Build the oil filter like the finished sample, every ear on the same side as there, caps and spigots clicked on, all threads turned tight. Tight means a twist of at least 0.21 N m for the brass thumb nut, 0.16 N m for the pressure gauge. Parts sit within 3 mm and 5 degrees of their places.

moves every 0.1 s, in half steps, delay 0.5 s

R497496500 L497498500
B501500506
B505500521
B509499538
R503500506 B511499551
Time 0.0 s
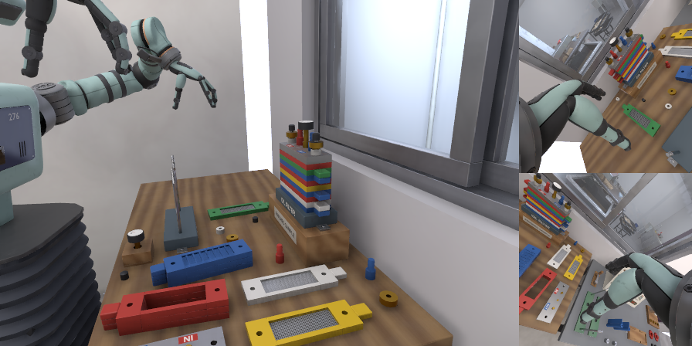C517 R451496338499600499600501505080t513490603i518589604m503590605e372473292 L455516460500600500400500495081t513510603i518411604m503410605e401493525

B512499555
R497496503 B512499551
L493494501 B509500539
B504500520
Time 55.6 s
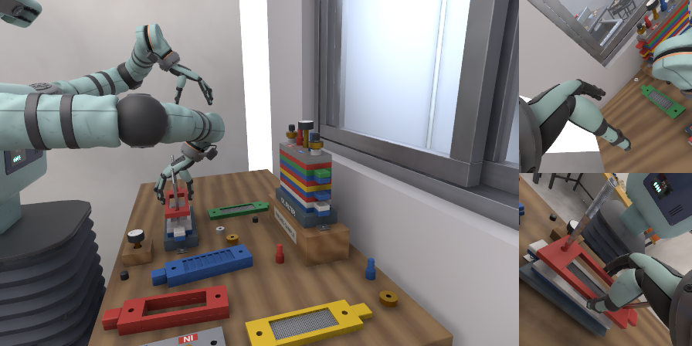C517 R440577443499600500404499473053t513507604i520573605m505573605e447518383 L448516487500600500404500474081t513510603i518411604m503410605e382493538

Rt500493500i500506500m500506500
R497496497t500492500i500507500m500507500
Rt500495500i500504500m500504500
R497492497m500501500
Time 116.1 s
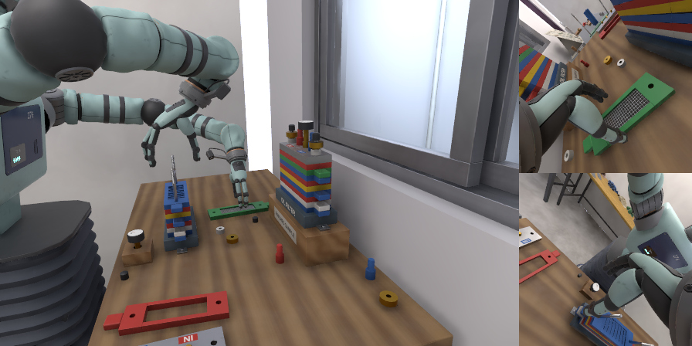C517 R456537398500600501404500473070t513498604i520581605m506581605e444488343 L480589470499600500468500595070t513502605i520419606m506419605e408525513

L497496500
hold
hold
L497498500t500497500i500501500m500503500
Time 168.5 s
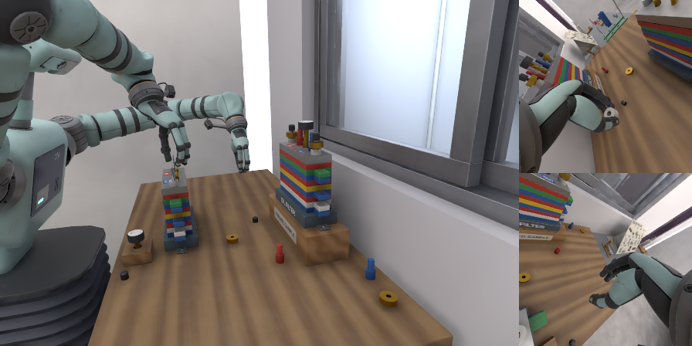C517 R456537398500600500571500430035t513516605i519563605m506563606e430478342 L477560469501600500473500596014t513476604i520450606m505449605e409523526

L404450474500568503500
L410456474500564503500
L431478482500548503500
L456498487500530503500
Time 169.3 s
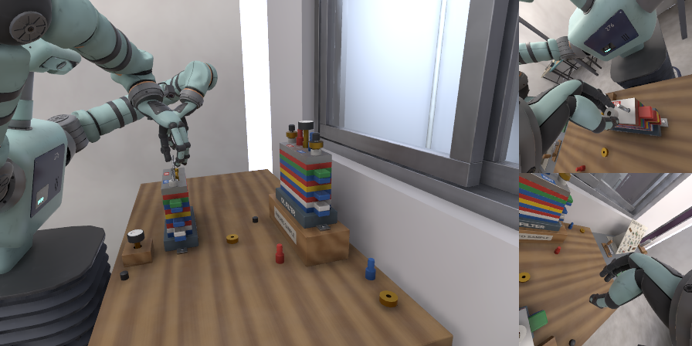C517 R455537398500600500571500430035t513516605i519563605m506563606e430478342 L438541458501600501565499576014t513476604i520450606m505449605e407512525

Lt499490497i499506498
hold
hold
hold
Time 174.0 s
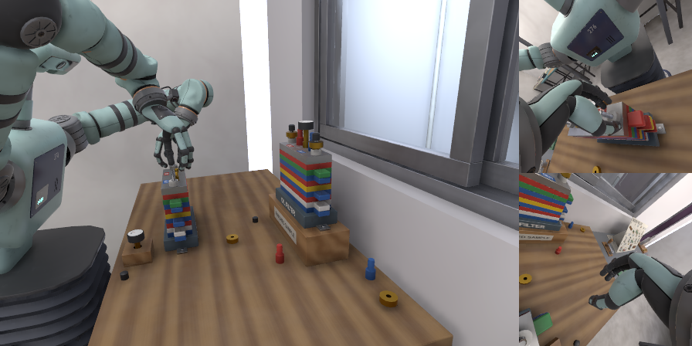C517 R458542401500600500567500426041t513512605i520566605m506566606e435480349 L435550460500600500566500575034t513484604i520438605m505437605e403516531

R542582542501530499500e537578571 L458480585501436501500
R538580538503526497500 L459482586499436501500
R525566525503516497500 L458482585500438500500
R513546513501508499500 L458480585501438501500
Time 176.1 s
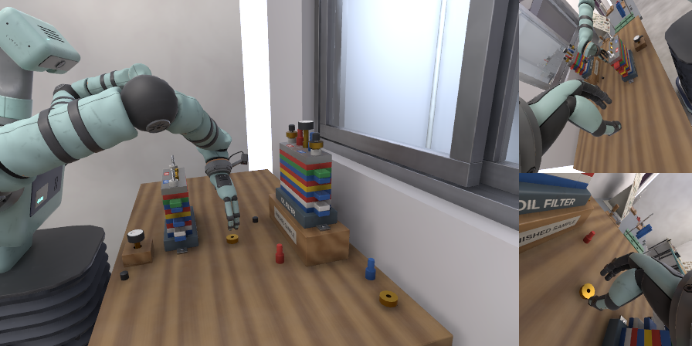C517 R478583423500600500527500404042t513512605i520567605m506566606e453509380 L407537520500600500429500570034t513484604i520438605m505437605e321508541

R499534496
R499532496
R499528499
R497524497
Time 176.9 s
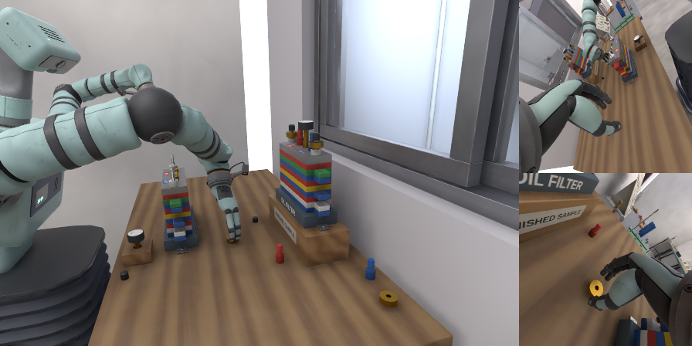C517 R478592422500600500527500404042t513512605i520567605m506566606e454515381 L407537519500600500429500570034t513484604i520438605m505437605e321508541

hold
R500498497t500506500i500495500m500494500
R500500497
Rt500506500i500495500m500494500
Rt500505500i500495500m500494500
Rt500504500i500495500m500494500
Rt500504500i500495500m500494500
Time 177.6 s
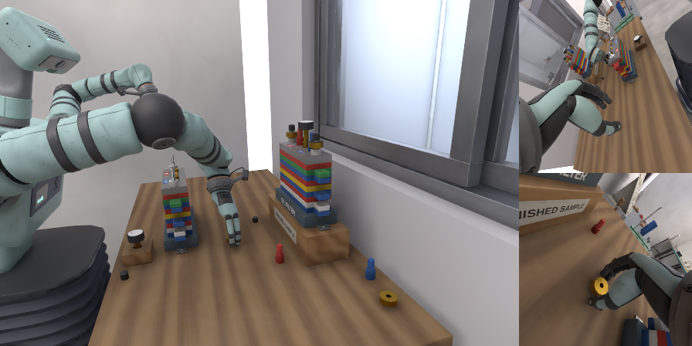C517 R478594422500600500527500404039t513513605i520566605m506565606e455516381 L407537519500600500429500570034t513484604i520438605m505437605e321508541

Rt500500499i500495500m500499499
Ri500495500
R499494499t500503500i500499500m500497499
R499488499t501510499i500498499m500494499
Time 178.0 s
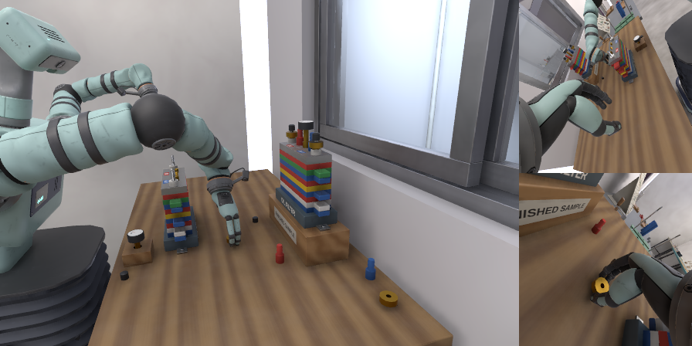C517 R478594422500600500527500404026t513519605i520559605m506557606e455516381 L407537519500600500429500570034t513484604i520438605m505437605e321508541

R497474497t501514497i499496498m500493498
R494456500500498500500t501513497e496480496
R484430510500486500500i499495499m499493498
R473412518500472500500t501514497i499494499m499492497
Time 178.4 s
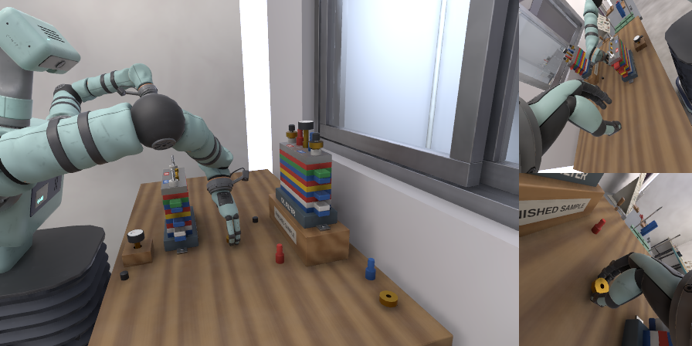C517 R478594422500600500527500404025t513518604i520555606m506556605e455516381 L407537519500600500429500570034t513484604i520438605m505437605e321508541

R459406530500460500500t501515496i499493498m499491496
R450408538500450500500t501516496m500490496
R448412541500444500500
R446414542500442500500m500491497
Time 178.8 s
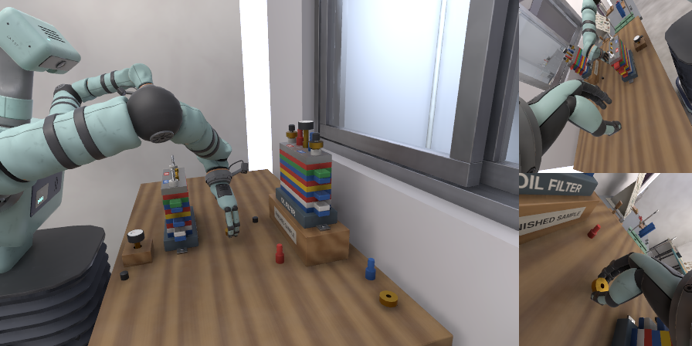C517 R477585423500600500532500405022t513520605i520555605m506555606e453510380 L407537519500600500429500570034t513484604i520438605m505437605e321508541

R446414542500442500500
R446414542500442500500
R445416544500442500500e470462496
R443422545500440500500
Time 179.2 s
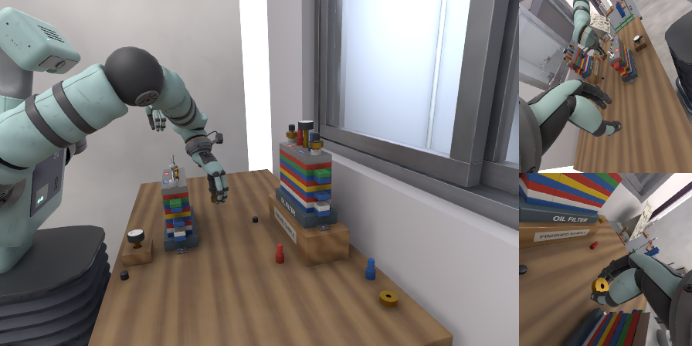C517 R467565432500600500563500423021t513520605i520555605m506555605e446495380 L407537520500600500429500570034t513484604i520438605m505437605e321508541

R442440547500438500500
R442458547500438500500
R441482545500438500500
R446502542500442503500
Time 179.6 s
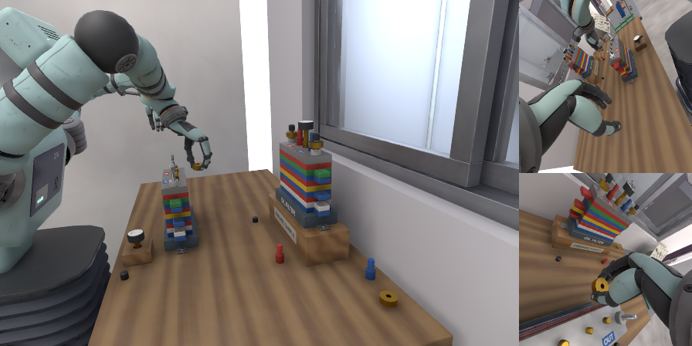C517 R455547442501600500591500458021t513520605i520555605m506555606e438483379 L407537519500600500429500570034t513484604i520438605m505437605e321508541

R460518531500458503500
R477524517501474501500
R489516506
hold
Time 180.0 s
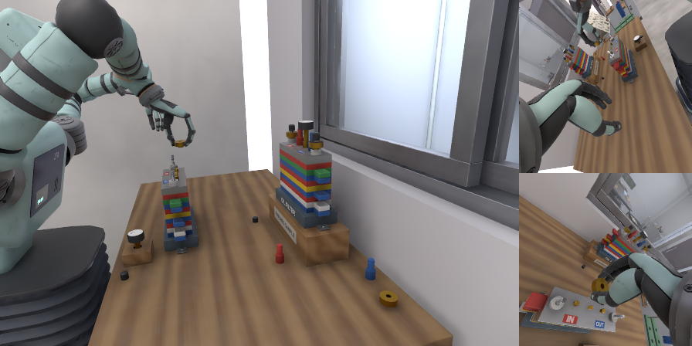C517 R442538452501600500600499504021t513520605i520555605m506555606e435479379 L407537519500600500429500570034t513484604i520438605m505437605e322509541

hold
hold
hold
hold
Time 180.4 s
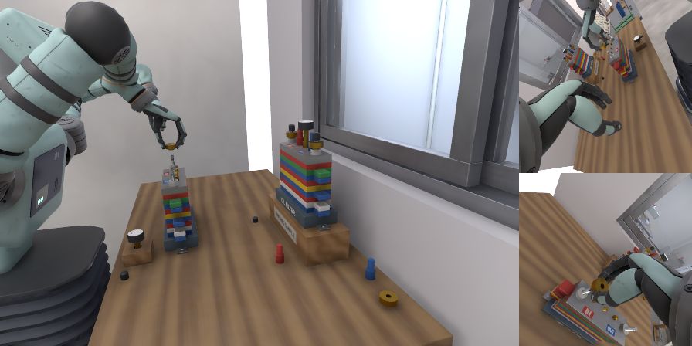C517 R437542457500600500596500526021t513520605i520555605m506555606e437482381 L407537520500600500429500570034t513484604i520438605m505437605e322509541

hold
R499500499t500516496m499490496
R500504500
R501506499
R500506497
R499506496
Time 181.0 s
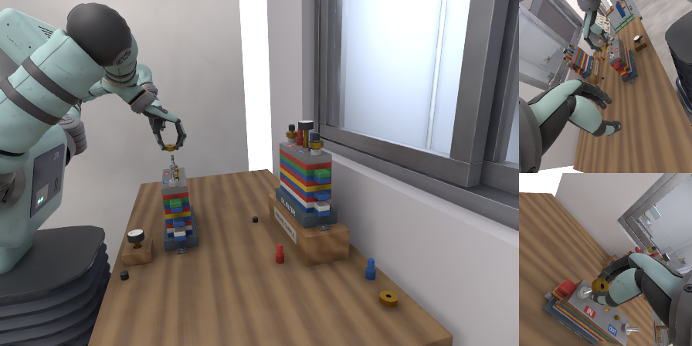C517 R436542457500600500597500526021t513520605i520555605m506555606e437482381 L407537520500600500429500570034t513484604i520438605m505437605e322509541

R499506496
R499506499
R499506499
R499506499
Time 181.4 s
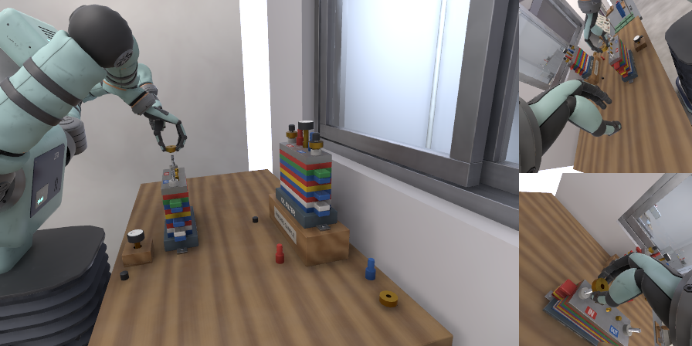C517 R437544458500600500597500526021t513520605i520555605m505555605e438483382 L407537520500600500429500570034t513484604i520438605m505437605e322509541

R497506497
R497506497
R499506499
R499506499
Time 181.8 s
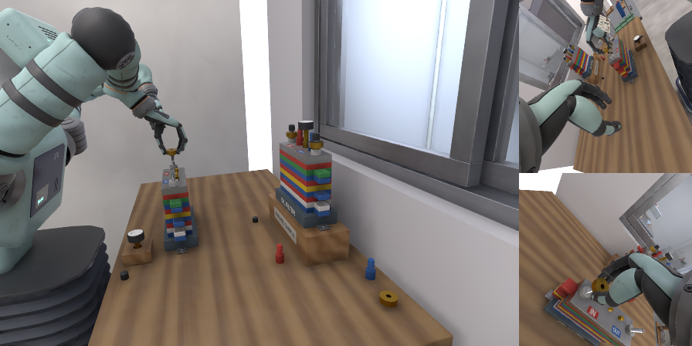C517 R437546458500600500597500526021t513520605i520555605m505555605e438484382 L407537519500600500429500570034t513484604i520438605m505437605e322509541

R497506497
R497506497
R499508499
R499508499
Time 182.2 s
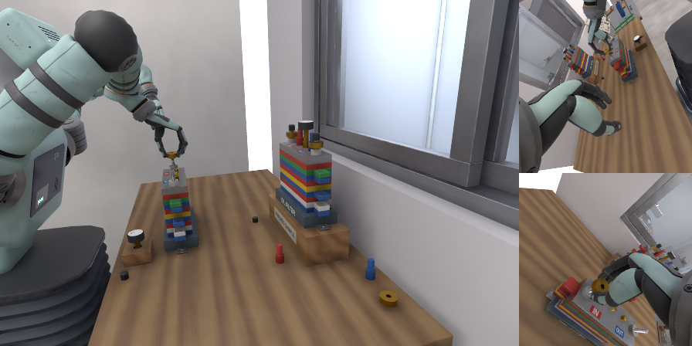C517 R437548458500600500597500526021t513520605i520555605m505555605e439485383 L407537519500600500429500570034t513484604i520438605m505437605e322509541

R499506496
R499506496
R499502499
hold
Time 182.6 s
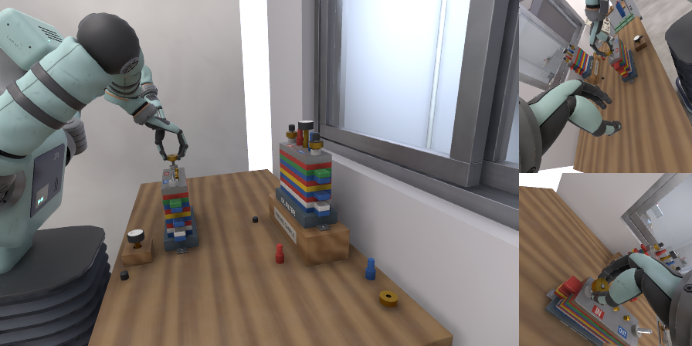C517 R437550458500600500597500526021t513520605i520555605m505555605e439486384 L407537519500600500429500570034t513484604i520438605m505437605e322509541

hold
hold
R497500497500512500500t500518495m500489496
R497500497500526500500t500520494i500493498m500488495
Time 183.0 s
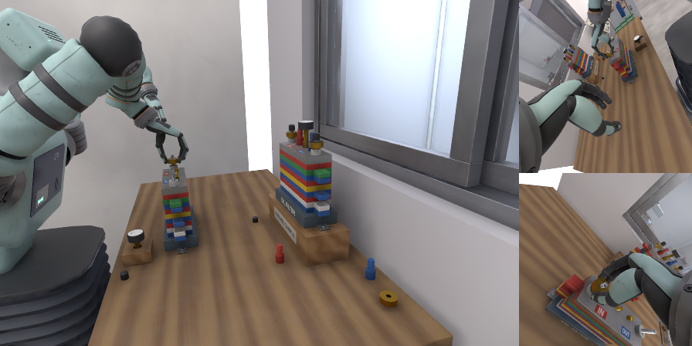C517 R437552458500600500597500526021t513520605i520554605m505555605e440486384 L407537520500600500429500570034t513484604i520438605m505437605e321509541

R499500496500538500500
R499500496500552500500
R499500496500578500500t502520494e476504558
R499500496500598500500
R499500496500606500500
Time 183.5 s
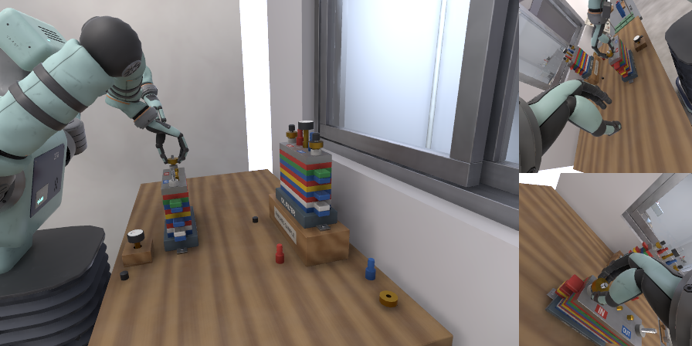C517 R437552458500600500598500520021t512521605i520554605m505555605e438486386 L407537519500600500429500570034t513484604i520438605m505437605e322509541

R499498496500608500500
R497500494501610499500
R497500494501606499500
R497500497500586500500
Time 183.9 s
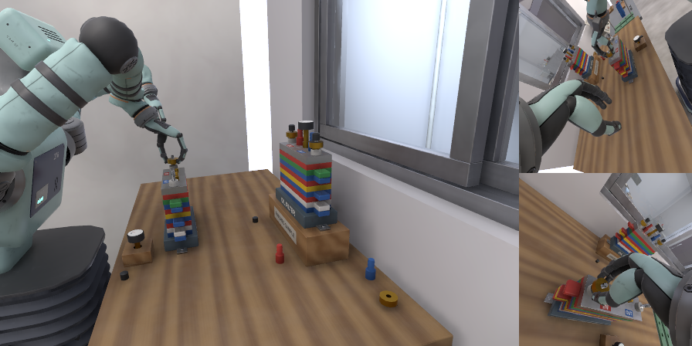C517 R437552458500600500596500472021t511521605i521554605m506555605e433485397 L407537520500600500429500570034t513484604i520438605m505437605e322508541

R497500497500562500500t502515496i499496499m499491496e510532518
R496498499t501505499i499498500m500496499
R497498500500504500500t500499500i500501500m500501500e507514501
R496498499500486500500t500499500i500501500
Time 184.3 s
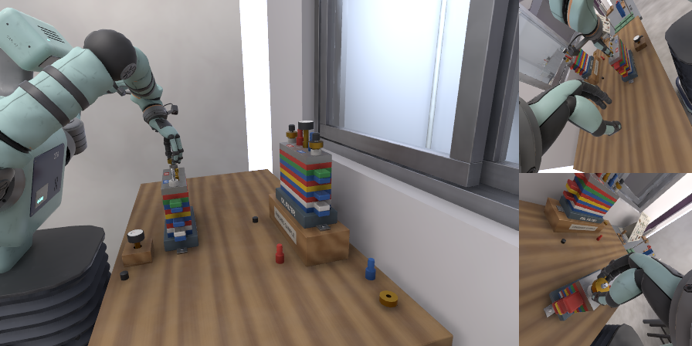C517 R437552457500600500546500411021t511521605i521554605m506555605e428490408 L407537520500600500429500570034t513484604i520438605m505437605e322508541

R496498499500472500500t500498500i500502500m500501500
R499498499500442500500t500498500i500502500m500502500
R499498499500414500500t500495500i500505500m500506500
R497496497500402500500t500495500i500507500m500509500
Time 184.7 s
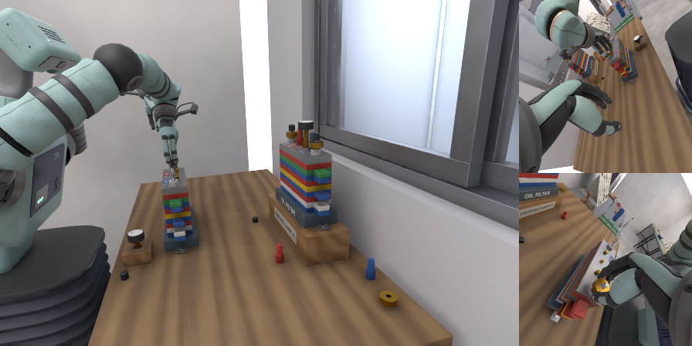C517 R437552457500600500512500401022t511520605i521555605m506556605e430493410 L407537519500600500429500570034t513484604i520438605m505437605e322509541

R497496497500400500500t501497500m500506500e524486453
R497496497500400500500
R500498497500400500500i499501500
R500498497500400500500i499501500m500499500
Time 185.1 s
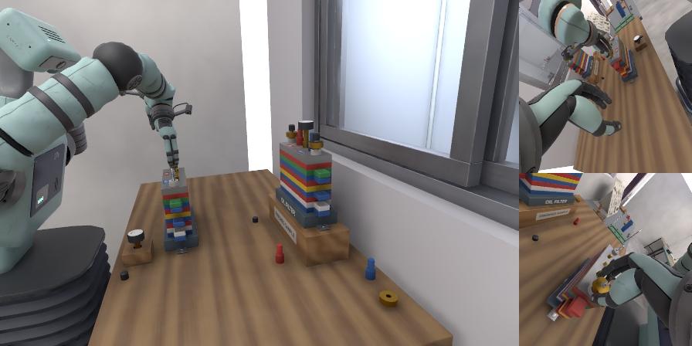C517 R437552458500600500543500410027t512518605i521558605m506559606e430490407 L407537520500600500429500570034t513484604i520438605m505437605e321509541

R497496497501400501500
R497498497501400501500
R500498497500402500500
R500498497500402500500e547550422
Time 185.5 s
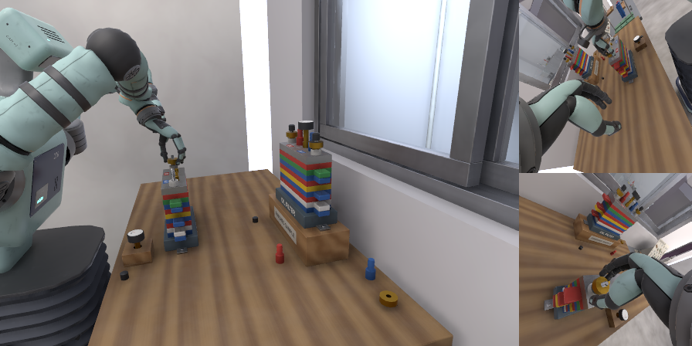C517 R436552458500600500594500466038t512514605i521564605m506565606e435487395 L407537519500600500429500570034t513484604i520438605m505437605e322508541

R500498497501400501500
R500498497500400503500
R500496497499406501500t500503500i500497500m500497500
R501496499501432501500t500505500i500495500m500494500
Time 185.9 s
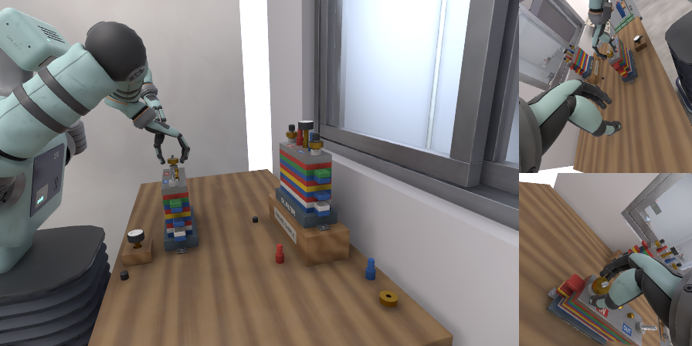C517 R436552458500600500591500541038t512514605i520565605m506565606e444491378 L407537519500600500429500570034t513484604i520438605m505437605e321509541

R500498500501460501500t500505500i500495500
R499498499501480501500t500505500i500495500m500494500
R499498499501490501500t500505500i500495500m500494500
R500498497500496500500t500505500i500495500m500499500
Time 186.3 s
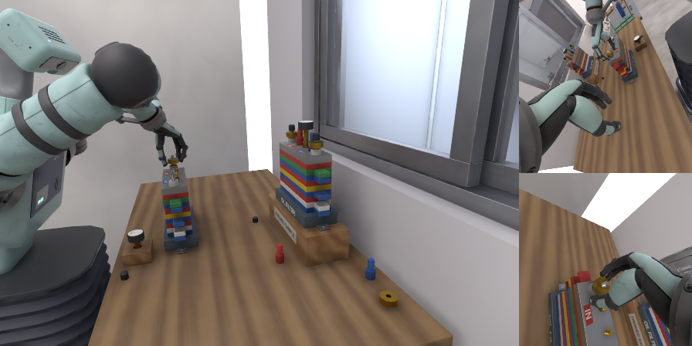C517 R436552457500600499538501593038t512514605i520564605m506564606e452502364 L407537519500600500429500570034t513484604i520438605m505437605e321509541

Rt500500499i500495500m500500499
R499498496499500501500t500505498i500498499m500495498
Rt501512497i499495498m499491497
R500498497500500500500t501518495i499492497m499489496
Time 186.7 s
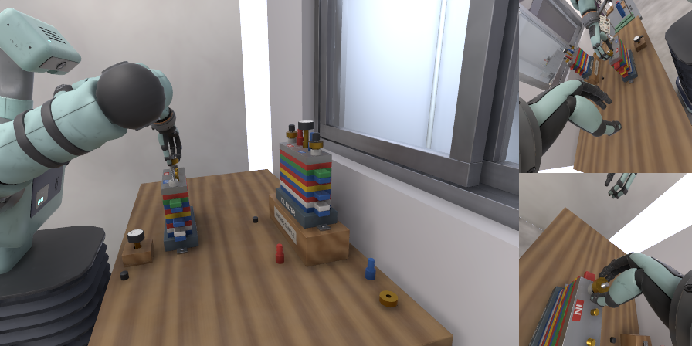C517 R436552458500600500510500599026t513519605i520558605m506558606e453506362 L407537520500600500429500570034t513484604i520438605m505437605e321509541

Rt501516496i499493498m499491497
Rm500491497e506516503
Re513536504
R497496497500504500500t501517495i498492498m500490496
